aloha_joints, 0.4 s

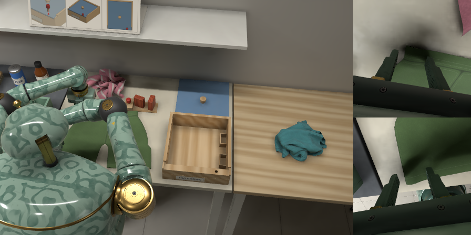R joints 117 -22 -106 86 127 -84 121, 344 174 28, 1 0 -100, 15 -99 0, 50. L joints 96 24 -84 75 117 -111 96, 609 136 25, 0 1 -100, 15 -99 -1, 50. Torso joints 201. Base. Camera -340 -425 1213, 64 10 -77, 18 -98 2
[1.680, 0.414, -1.467, 1.315, 2.050, -1.932, 1.669, 0.45, 2.039, -0.392, -1.854, 1.508, 2.215, -1.461, 2.109, 0.45, 0.201, 0.000, 0.000, 0.000]

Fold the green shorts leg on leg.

[1.664, 0.414, -1.468, 1.315, 2.031, -1.917, 1.661, 0.45, 2.022, -0.397, -1.870, 1.506, 2.194, -1.447, 2.109, 0.45, 0.201, 0.000, 0.000, 0.000]
